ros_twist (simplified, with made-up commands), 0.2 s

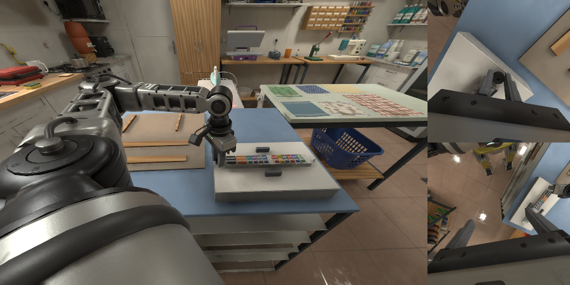R 279 -42 443, 0 0 -100, 0 100 0, 110. L 332 304 79, 0 1 -100, 20 98 1, 24. Base. Head 48 39. Camera 97 64 428, 52 58 -63, 74 -67 0

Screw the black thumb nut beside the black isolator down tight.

right_twist: {linear: {x: 0.000, y: 0.000, z: 0.000}, angular: {x: 0.00, y: 0.00, z: 0.00}}
right_gripper: {position: 0.110}
left_twist: {linear: {x: 0.004, y: 0.010, z: 0.000}, angular: {x: -0.03, y: 0.03, z: -2.18}}
left_gripper: {position: 0.020}
cmd_vel: {linear: {x: 0.000, y: 0.000}, angular: {z: 0.00}}
head: {pan: 0.00, tilt: 0.00}
